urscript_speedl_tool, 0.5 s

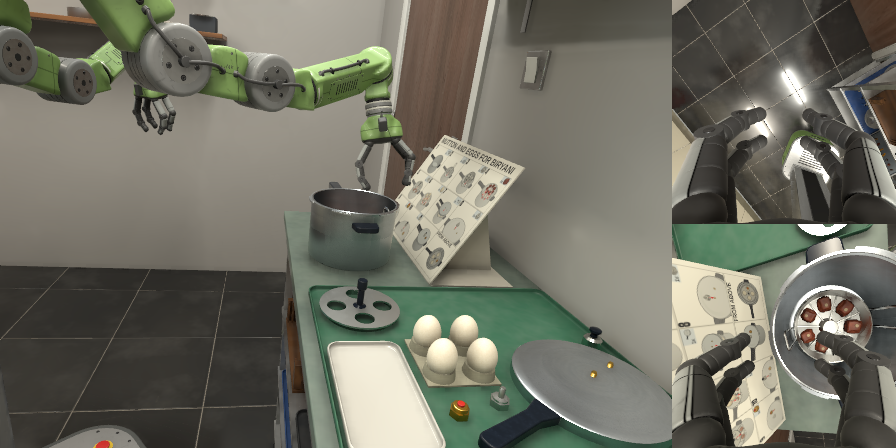R 139 230 979, 21 95 -22, -98 22 -1, 74, tips 18 -45 146, 18 45 146, -18 45 147, -18 -45 146. L -518 216 1345, 8 98 19, 91 0 -41, 40, tips 18 28 147, 18 -28 146, -18 -28 146, -18 28 146. Base. Camera 409, 3 33 94, 99 -10 0

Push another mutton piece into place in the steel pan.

speedl(in_tool([-0.009, -0.009, 0.109, 0.15, 0.06, -0.12]), a=5) # right
rq_move(105) # right
set_thumb([0.000, 0.000, 0.000]) # right
set_index([0.000, 0.000, 0.000]) # right
set_middle([0.000, 0.000, 0.000]) # right
set_ring([0.000, 0.000, 0.000]) # right
speedl(in_tool([0.000, 0.000, 0.000, 0.00, 0.00, 0.00]), a=5) # left
rq_move(174) # left
set_thumb([0.000, 0.000, 0.000]) # left
set_index([0.000, 0.000, 0.000]) # left
set_middle([0.000, 0.000, 0.000]) # left
set_ring([0.000, 0.000, 0.000]) # left
set_base([0.000, 0.000, 0.000])
